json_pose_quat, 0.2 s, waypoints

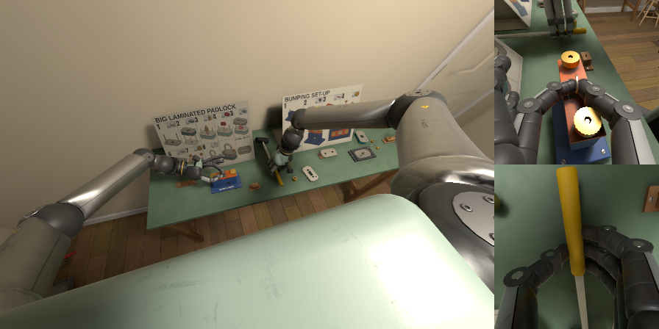R 465 -271 881, -6 17 -98, 1 98 17, 12, tips 0 -16 145, 23 13 146, 0 14 147, -23 13 147. L 486 -6 954, -25 -90 -35, -96 27 -3, 0, tips 0 8 145, 23 -78 145, 0 -6 145, -23 -78 146. Base. Head -16 58. Camera 120 -20 1600, 50 -15 -85, -28 -96 0
{"right": {"position": [0.465, -0.271, 0.881], "rotation": [0.032, -0.002, -0.996, -0.088], "gripper": 0.012, "thumb": [0.000, -0.016, 0.145], "index": [0.023, 0.013, 0.146], "middle": [0.000, 0.014, 0.147], "ring": [-0.023, 0.013, 0.147]}, "left": {"position": [0.486, -0.006, 0.954], "rotation": [0.447, 0.488, -0.661, 0.354], "gripper": 0.000, "thumb": [0.000, 0.008, 0.145], "index": [0.023, -0.078, 0.145], "middle": [0.000, -0.006, 0.145], "ring": [-0.023, -0.078, 0.146]}, "base": [0.000, 0.000, 0.000], "head": [-0.286, 1.021]}

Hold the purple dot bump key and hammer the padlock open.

{"right": {"position": [0.465, -0.266, 0.878], "rotation": [0.036, -0.009, -0.999, -0.012], "gripper": 0.000, "thumb": [0.000, 0.006, 0.135], "index": [0.023, 0.004, 0.142], "middle": [0.000, 0.000, 0.141], "ring": [-0.023, 0.000, 0.141]}, "left": {"position": [0.487, -0.006, 0.954], "rotation": [0.446, 0.488, -0.661, 0.355], "thumb": [0.000, -0.015, 0.131], "index": [0.023, -0.079, 0.145], "middle": [0.000, 0.021, 0.129]}, "head": [-0.284, 1.019]}
